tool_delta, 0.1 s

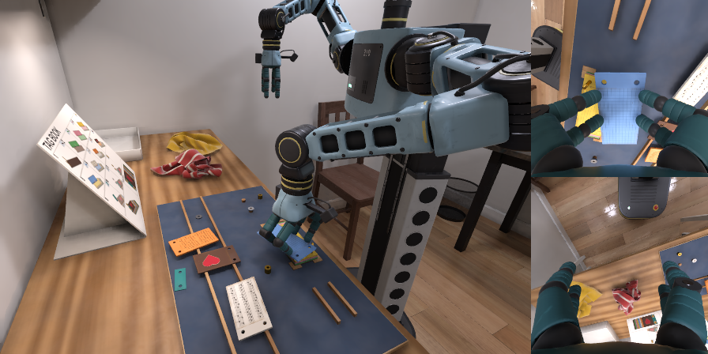R 20 146 1015, 0 100 0, 8 0 -100, 112, tips 19 -66 131, 19 66 131, -19 66 131, -19 -66 131. L 64 379 466, 0 100 0, -73 0 -68, 42, tips 19 30 115, 19 -28 114, -19 -28 114, -19 30 115. Base. Camera 440, 1 43 90, 100 -2 0

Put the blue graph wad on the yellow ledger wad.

R500500500500500500500 L471461503501499532485t500488495i500519491m500519491r500480491
